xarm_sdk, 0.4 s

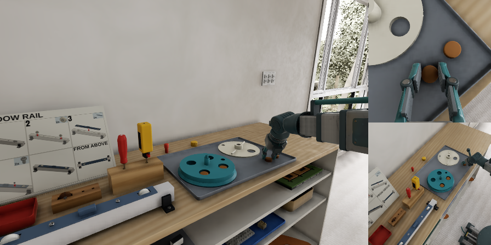R 664 -282 30, 43 -36 -83, -64 -77 0, 30. Base. Camera 191 469 397, 82 -52 -25, -54 -84 -1
arm.set_servo_cartesian([663.9, -281.7, 29.8, 179.9, -34.4, -39.5])
arm.set_gripper_position(265)
base.move(0.0, 0.0, 0.0)

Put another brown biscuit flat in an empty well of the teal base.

arm.set_servo_cartesian([671.2, -263.6, 70.8, 179.9, -34.4, -37.2])
arm.set_gripper_position(230)
base.move(0.2, 0.0, 0.0)
